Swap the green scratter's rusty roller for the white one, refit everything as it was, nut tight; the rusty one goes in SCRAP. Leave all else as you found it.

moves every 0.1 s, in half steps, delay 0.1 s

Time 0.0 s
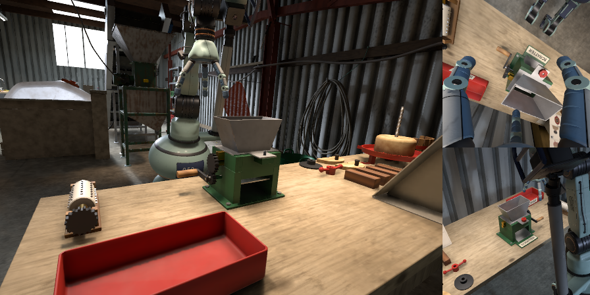C513 R485498433500600501587500549142t500418647i571541647m429541647e467422516

hold
B501498500
B502494500
B504488500
B505482500
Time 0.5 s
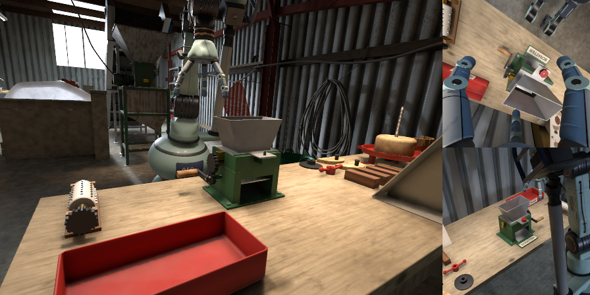C513 R484498432500600501587500549142t500418647i571541647m429541647e466422515

B507476500
B509471500
B510468500
B510467500
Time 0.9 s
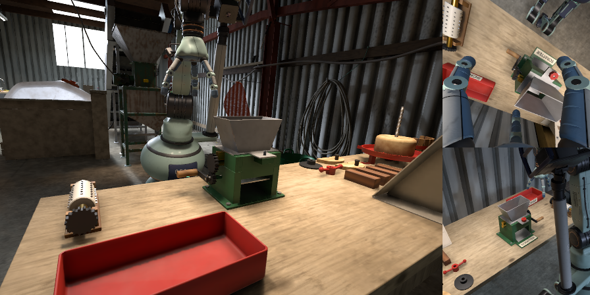C513 R475498423500600501587500549142t500418647i571541647m429541647e459422508

B510466500
B511466500
B511466500
B510468500
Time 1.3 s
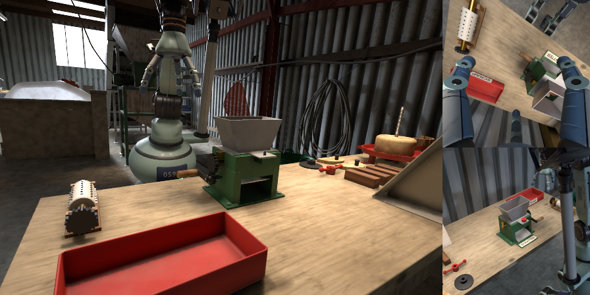C513 R464498412500600501587500549142t500418647i571541647m429541647e448422497

B508472500
B507477500
B506481500
B504487500
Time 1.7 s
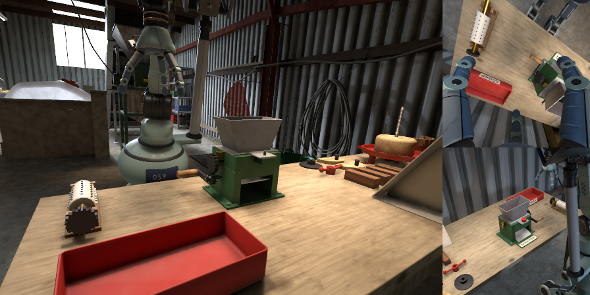C513 R456498403500600501587500549142t500418647i571541647m429541647e439422487

B502493500
hold
hold
hold
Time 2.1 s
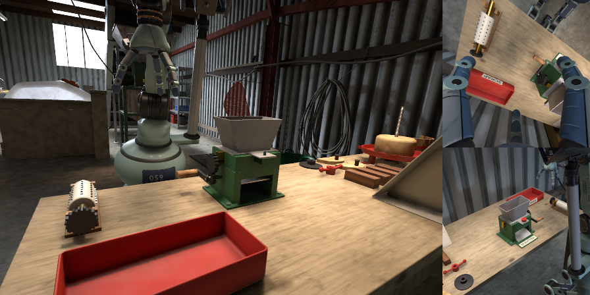C513 R454498401500600501587500549142t500418647i571541647m429541647e436422484

hold
hold
R515500515500506500500t500512500i490494500m510494500
R531502533500512500500
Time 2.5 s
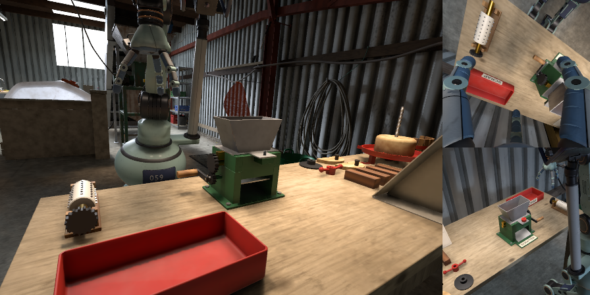C513 R454498401500600501588500548142t500419647i570541647m430541647e436422484

R550504555500518500500t500511499i491495499m509495499
R565504569500524500500t500507499i491495499m509495499
R574504577500528498500t500506500i490495500m510495500
R580504582500530498500t500505500i490494500m510494500
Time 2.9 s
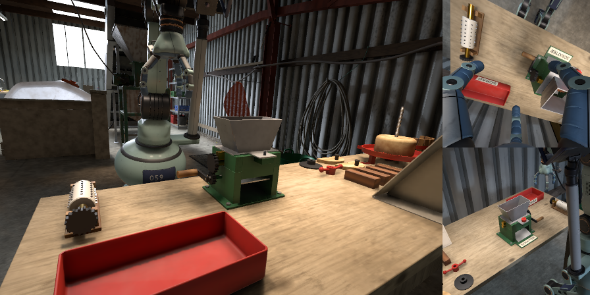C513 R466498414499600500594501534116t500433646i557533646m443533646e434421491

R580504586502530498500t500506500i489494500m511494500
R578504586502530498500t500507500i490494500m510494500
R575506579502528498500t500508500i490494500m510494500
R569506572502526498500t500508500i490494500m510494500
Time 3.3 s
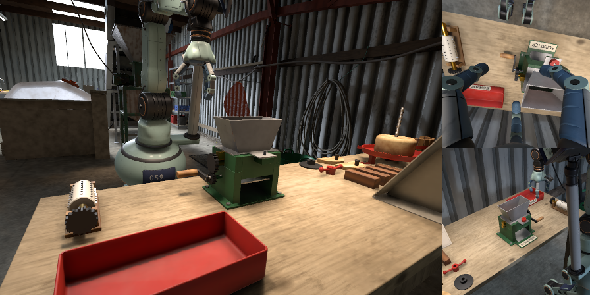C513 R483500432499600499599501512092t500441647i544526647m456526647e429420497

R559504562502522498500t500509500i490494500m510494500
R547502550502518500500t500509500i491495500m509495500
R529502533502512500500t500510500i496497500m504497500
R518502517502506498500t500512500i497498500m503498500
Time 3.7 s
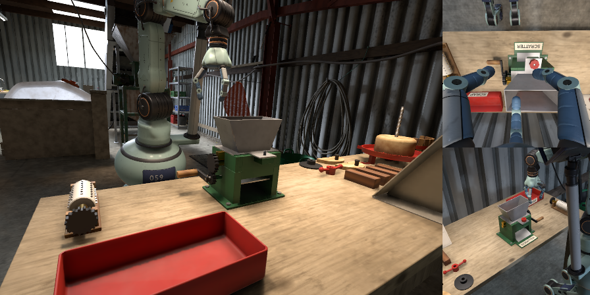C513 R494500444499600499600501497068t500452647i533519647m467519647e426420495

R508500509t500503500i495497499m505497499
R503500504502502500500t500515496i478488492m522488492
Rt500505499i495497499m505497499
Rt500518496i484491494m516491494
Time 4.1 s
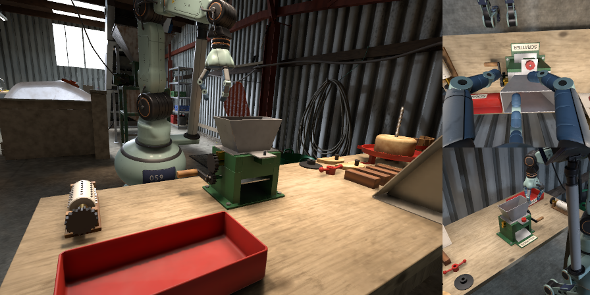C513 R496500446500600500600500494040t500465645i521512643m479512643e426420495

Rt500497502i512507504m488507504
Ri511506503
hold
hold
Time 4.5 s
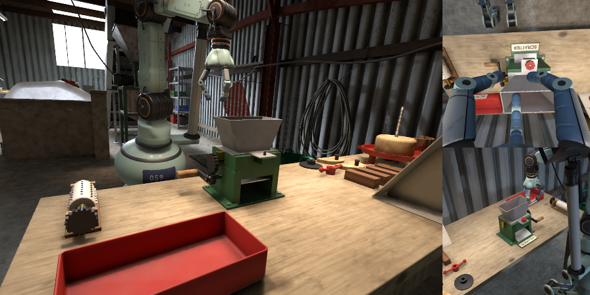C513 R496500446500600500600500494050t500466646i528516646m472516646e427420495

R505506503498512498500t500504500i498499500m503498500
R509512504497526496500t500510498i487493497m513492496
R514520507495542495500t500504500i497498500m504498500
R518526509493556493500t500511497i487492495m514492495
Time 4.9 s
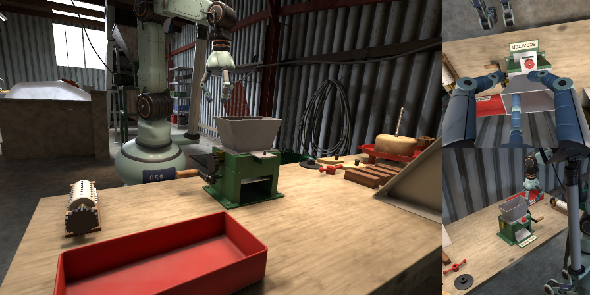C513 R497502447501600498598498481041t500471646i524514645m476514645e426420495

R522530510495564493500t500498501i504502501m496502501
R523530512494568491500m496503501
R523532512494568489500i507504503
R522536510495568487500
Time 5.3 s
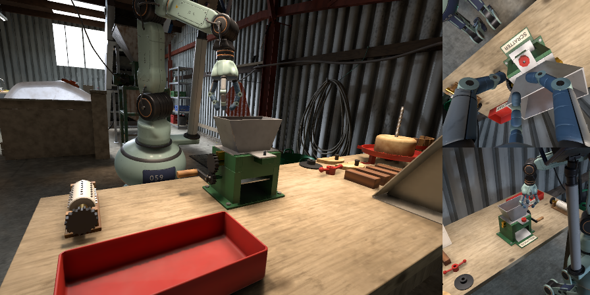C513 R502509449504600491578491438042t500471646i525514646m476514646e427420493

R523546504496564489500
R522558500498558492500
R520566496499548494500
R513566493500536498500
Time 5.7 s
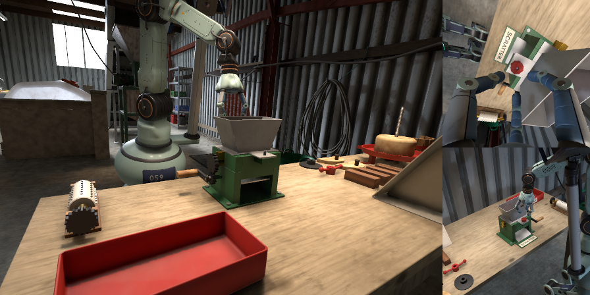C513 R507520449506599486541485410045t500469646i527515647m474516646e431421490

R507560495500526500500
R504550497500520498500
R500536500500514498500
R498522500500508500500
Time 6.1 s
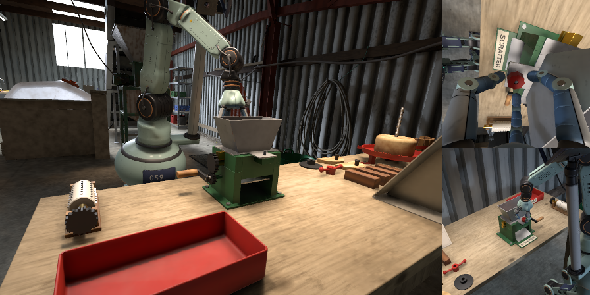C513 R508532448503599485523485404045t500469646i527515647m474516646e439422486

R500510500
hold
hold
hold
R500500500t500511500i489494500m509494500
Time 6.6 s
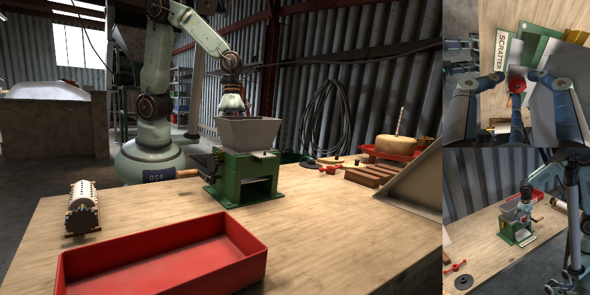C513 R508534448503599485521485403045t500469646i527515647m474516646e441423485

hold
Rt500512500i489494500m509494500
Rt500502499i496498498m503498499
Rt500511494i484491490m514492492
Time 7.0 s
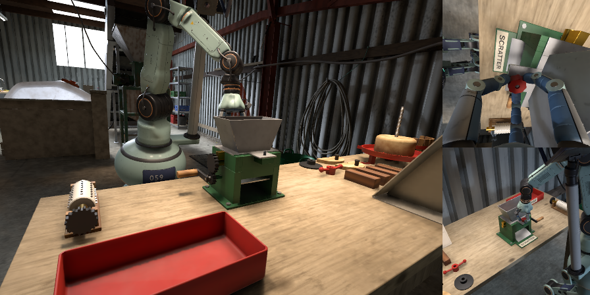C513 R508534448503599485521485403028t500479647i520511648m480511647e441423485

Rt500519488i473485481m525486483
Rt500519490i474485483m524487485
Rt500517491i475486484m523487486
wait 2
R498498500500484500500
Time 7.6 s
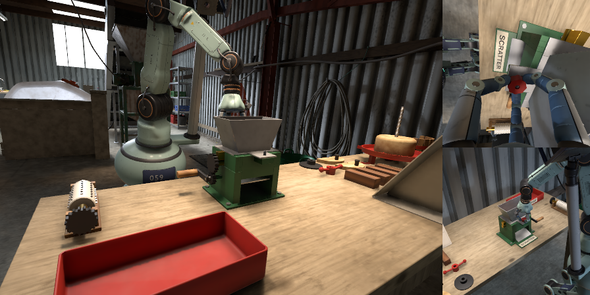C513 R508534448503599485521485403025t500481645i518510646m482511645e441423485

R498498500500468500500
R498498500500464500500
R496498501500462500500m523488486
R496498499498462500500
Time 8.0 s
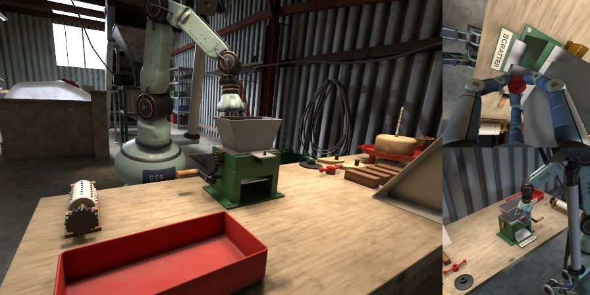C513 R508534448506599486542485410025t500481645i518511646m482510645e440422486

R498498498498462500500t500518491i474484483m525487485
R498498498500462500500t500521489i471483480m528485482
R498498498500464500500t500523487i468481476m531483478
R498498498500462500500t500524486i467480475m532483477
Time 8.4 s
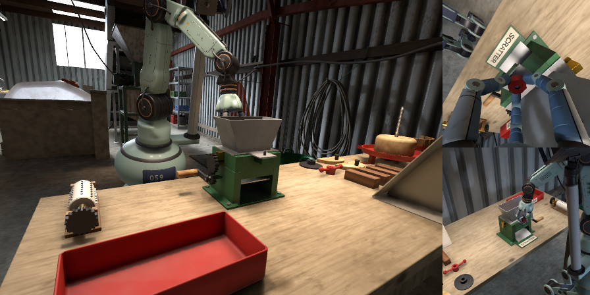C513 R508535448510599489566485426025t500481645i518511646m482510645e439422486

R498498498500464500500
R498498498500478500500
hold
hold
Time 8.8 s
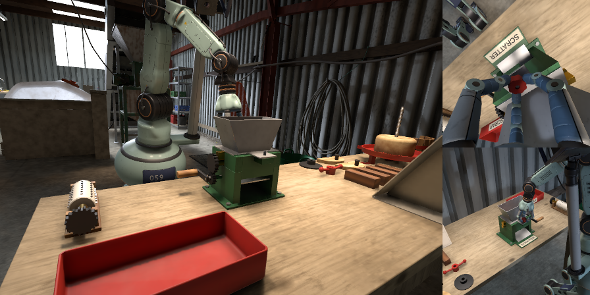C513 R508535448512599491579485441024t500481645i518510646m482511645e438422487

R498496500t500519491i473485483m525486484
Rt500507497i490494496m509495496
R494496499500504500500t500499500i501500500m499500500
R490498500502510502500t500497500i502501500m498501500
R484500499505516503500t500495500i503502499m496502500
R481500498507522505500t500482501i513508499m484508500
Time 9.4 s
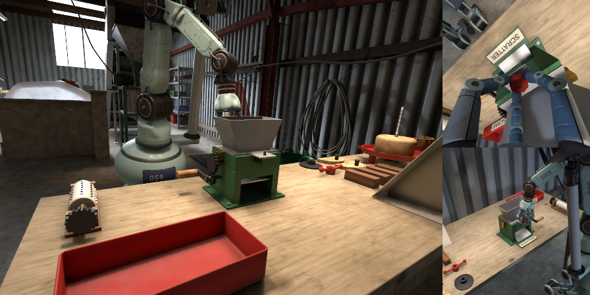C513 R507534448511599492576486437031t500479645i523514648m481512646e438422487

R477500498507526507500t500471501i524513497m475514500
R475502499509528506500t500463501i535520495m468518501
R475502499509528506500t500470500i532518496m474515500
R479500498508526509500t500482500i515509500
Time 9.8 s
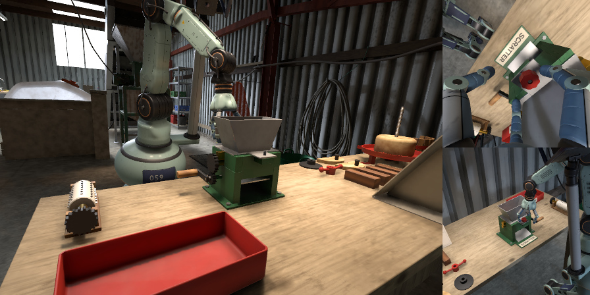C513 R502534448506600496563493423097t500445647i552530646m454527647e438422487

R481500498505524507500i501501502
R484500499503520505500m497502500
R488500500503512504500i496498501
R496500501503506504500
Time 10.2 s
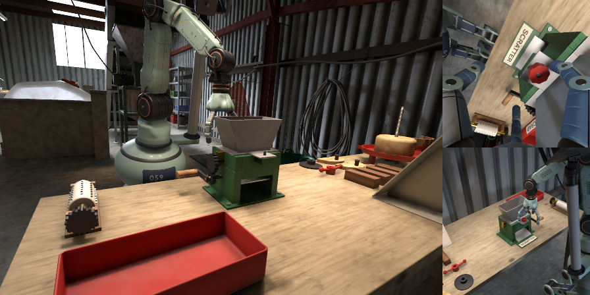C513 R498534448501600499550499413119t500433647i560535646m442533647e438422487

hold
R500500500500500500500
hold
hold
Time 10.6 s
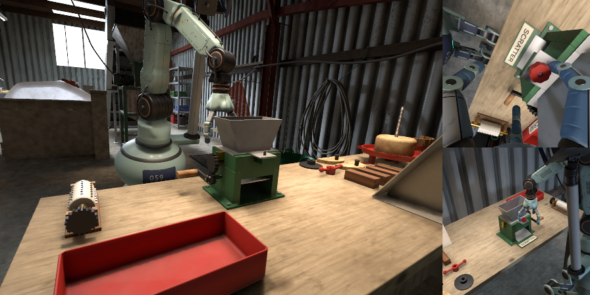C513 R497534448500600500549500413118t500433647i558534646m442534647e438422486

R488502511
R473502520
R469500520
R470500514i494493502
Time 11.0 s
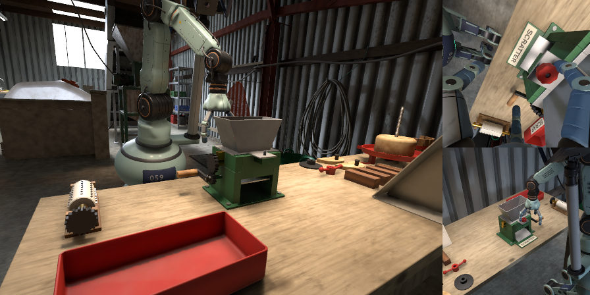C513 R494535450500600500549500413125t500433647i566540644m442534647e436421488

R470500504i488491504
R470498494i484492504
R472498481i481492505
R480500471i482496504
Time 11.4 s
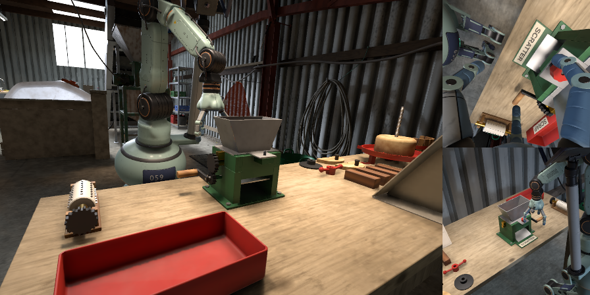C513 R489534451500600500550500413121t500433647i566528645m442534647e432421491

R496502468i487501502
R511500471i493504500
R518500480i501506499
R524500489i507507499
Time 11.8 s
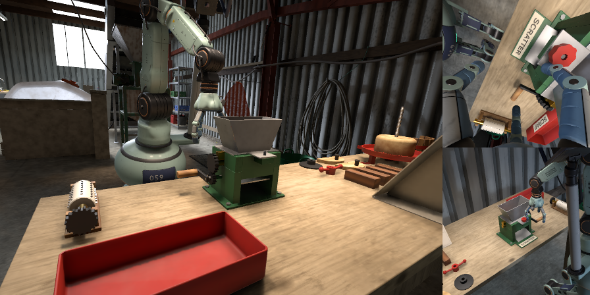C513 R489534445500600500549500413111t500433647i549528648m442534647e434421490

R527500501i510505499
R528500509i513504498
R522500518i514503498
R513500526i512502497
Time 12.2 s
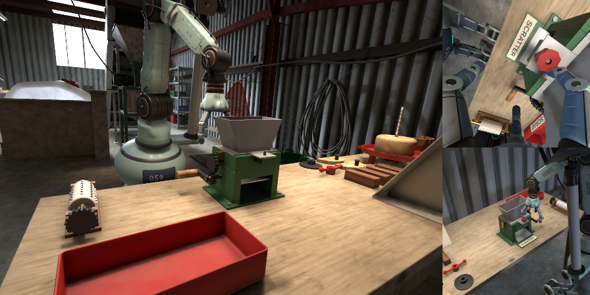C513 R494534445500600500548500412116t500433647i551537647m442534647e437422487

R502500530i512496498
R494500530i508492499
R482498524i504489501
R474498515i498489502
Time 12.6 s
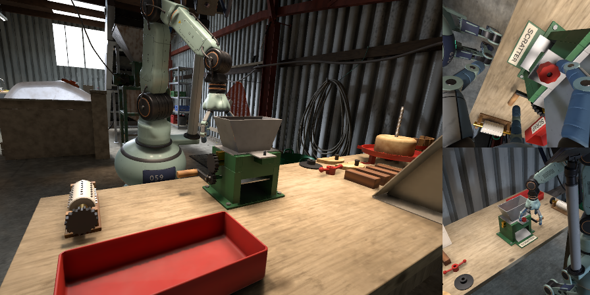C513 R494534450500600500548500412126t500433647i568540644m442534647e435421488

R471500506i493491503
R473500495i489492503
R474500483i486492503
R480500473i484496503
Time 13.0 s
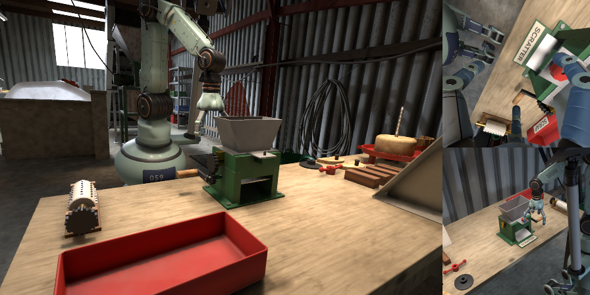C513 R489534451500600500549500413124t500433647i570528644m442534647e432421491

R494500469i486501503
R508500470i491506502
R520502480i496508501
R526502489i501509500
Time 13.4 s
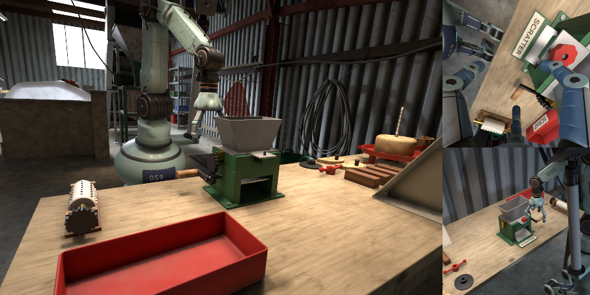C513 R488534445500600500549500413111t500433647i551523648m442534647e433421490

R528502498i506512499
R528502509i510511498
R522502520i514509498
R515500526i513507498
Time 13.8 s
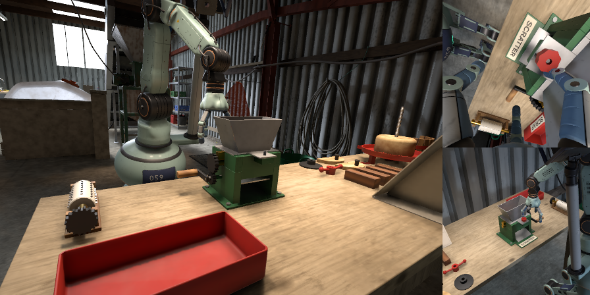C513 R494534445500600500548500412114t500433647i548537647m442534647e436422487

R503500528i513502498
R493500528i510497499
R482500524i506493500
R475498517i501490501
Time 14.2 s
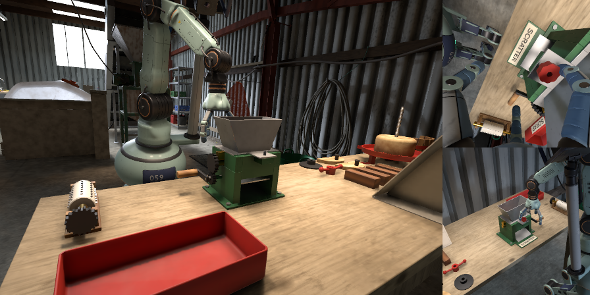C513 R494534450500600500548500412127t500433647i564547644m442534647e435421488

R471498506i494487503
R469498496i488485504
R471498485i482485506
R476498474i476488506
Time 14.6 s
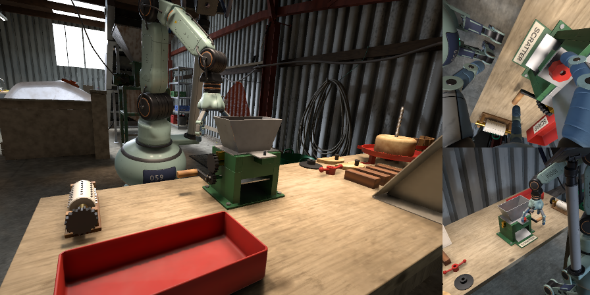C513 R489534451500600500550500413129t500433647i577534641m442534647e432421491

R491500467i476496505
R508502468i481503503
R520502478i490507501
R524500489i499505501
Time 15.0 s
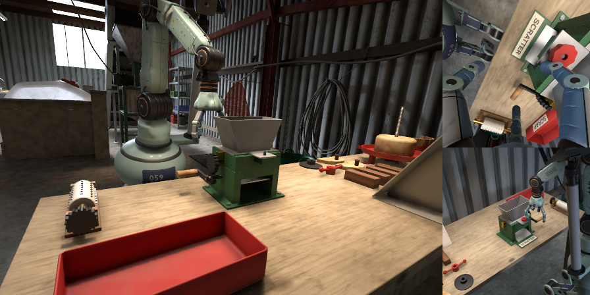C513 R488534445500600501549500413110t500433647i549524647m442534647e433421490

R527500501i503507500
R528500509i509507500
R534502518i514506499
R537502523i518504499
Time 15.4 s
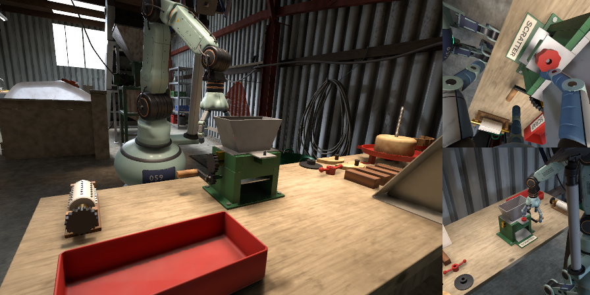C513 R494534445500600500548500412109t500433647i542533648m442534647e436422487

R524502520i519500498
R508500511i514498498
Ri503499499
Ri498498500
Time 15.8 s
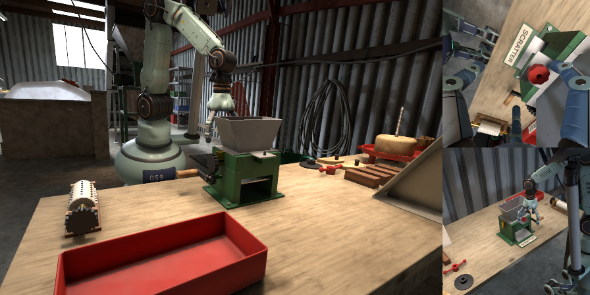C513 R498534448500600500549500413121t500433647i562535646m442534647e438422486

R498500500
R484500509
R469500518
R467500519
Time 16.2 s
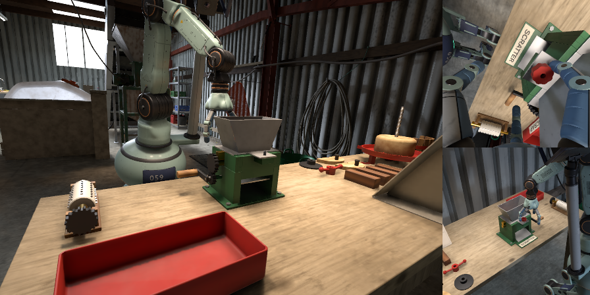C513 R496534449500600500549500413121t500433647i561536646m442534647e437422487

R468498514i494495502
R468498504i489493503
R470498494i484494504
R474498481i481494504
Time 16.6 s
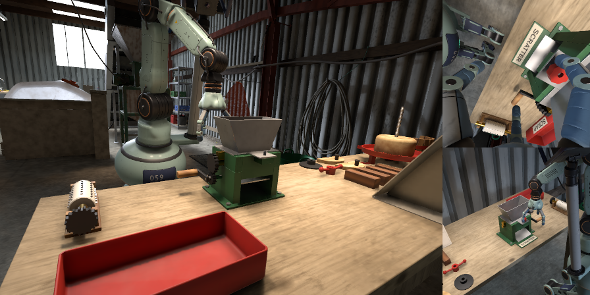C513 R490534452500600500550500413126t500433647i571533644m442534647e432421491

R480500473i480500503
R496502468i485505502
R510502469i494506501
R518500480i503504500
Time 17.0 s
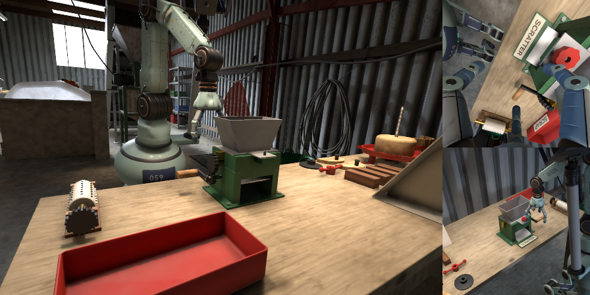C513 R488534446500600500549500413112t500433647i549530648m442534647e432421491

R524500489i508503499
R526500499i509502499
R526500509i512502498
R522500520i513502498
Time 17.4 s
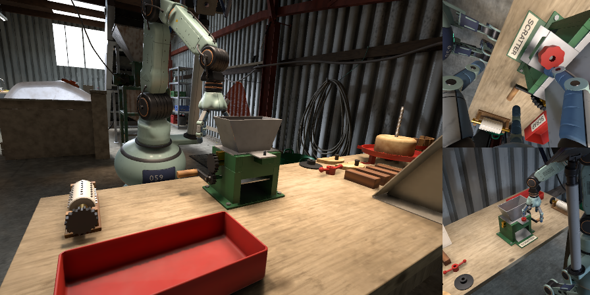C513 R492534444500600500548500412114t500433647i550535648m442534647e436421488

R515500526i512501498
R504500530i513495498
R492500530i508491499
R482498522i503489500
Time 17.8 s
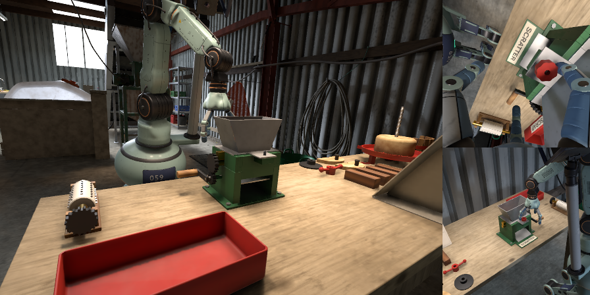C513 R495534449500600500548500412125t500433647i564542644m442534647e436421488

R476498515i497489502
R473500505i492491503
R471500496i489491503
R472500483i487493503
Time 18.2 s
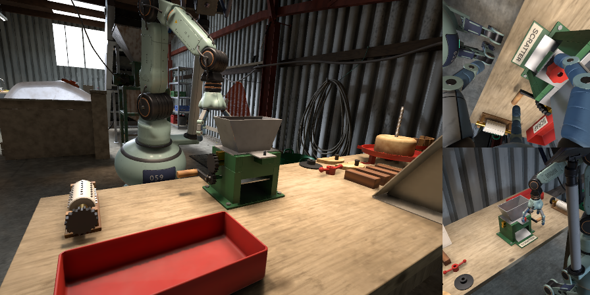C513 R490534451500600500549500413125t500433647i571531644m442534647e432421491

R479500476i485497503
R494500471i487502503
R508500470i491506502
R520502478i497507501
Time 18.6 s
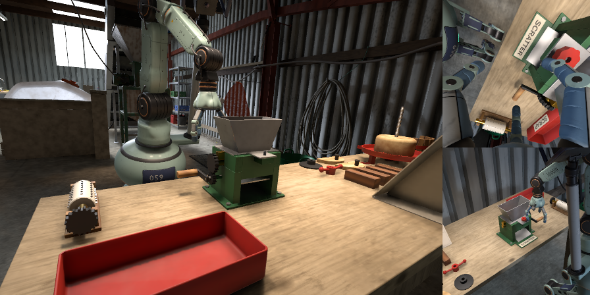C513 R487533447500600500549500413113t500433647i555522647m442534647e432421491

R528502488i501509500
R530502498i506512499
R530502508i510511498
R532502518i512507498
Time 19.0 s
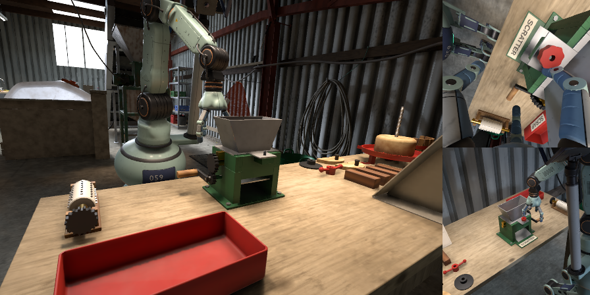C513 R493533444500600500548500413113t500433647i549534648m442534647e436421488

R533500522i509505498
R522500516i507500499
R509500506i502497500
Ri500494501
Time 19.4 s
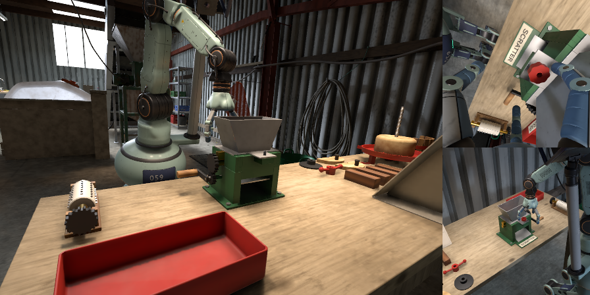C513 R498533448500600500549500413121t500433647i560539646m442534647e438422486

Ri498495501
hold
hold
R512500500t500511500i490494500m510494500
